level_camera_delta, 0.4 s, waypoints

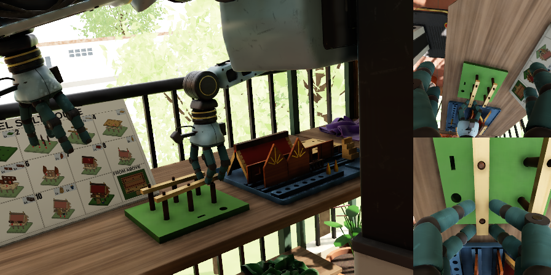R -23 313 926, 0 100 0, -53 0 85, 16, tips 18 -16 130, 19 16 131, -19 16 130, -19 -16 130. L -289 141 717, 14 98 16, -73 0 68, 112, tips 19 66 131, 19 -66 131, -19 -66 131, -19 66 131. Base. Camera 398, -2 23 97, 99 11 0

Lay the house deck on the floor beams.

R529446534500500500576t500457500i500543500m500543500r500457500 L500500500500500500499i500500500m500500500r500501500 B500500500
